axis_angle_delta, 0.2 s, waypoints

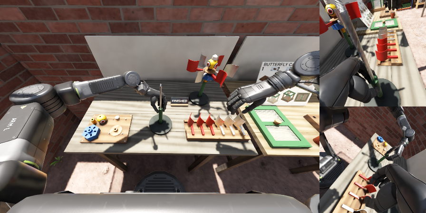R 344 -337 253, 0 0 -100, 1 100 0, 34, tips 15 22 124, 21 72 125, 4 71 125, -12 72 122, -28 74 109. L 430 -5 153, -37 -17 -92, -43 90 1, 15, tips 15 -31 124, 21 -62 126, 4 -60 125, -13 -54 122, -28 -56 109. Base. Head 0 50. Camera 69 -2 613, 64 0 -77, 0 -100 0

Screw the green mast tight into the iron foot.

right position: 0.0 0.0 0.0; gripper: 3.4; thumb: 0.0 0.0 0.0; index: 0.0 -0.1 0.0; middle: 0.0 0.0 0.0; ring: 0.0 0.1 0.0; little: 0.0 0.0 0.0
left position: 0.1 -0.1 0.0; rotation: 0.00 0.00 -1.00 27.5; gripper: 0.0; thumb: 0.1 -1.3 -0.4; index: -0.1 1.2 -0.4; middle: 0.0 0.3 -0.1; ring: 0.0 0.0 -0.1; little: 0.0 0.0 0.0
base: 0.0 0.0 0.0
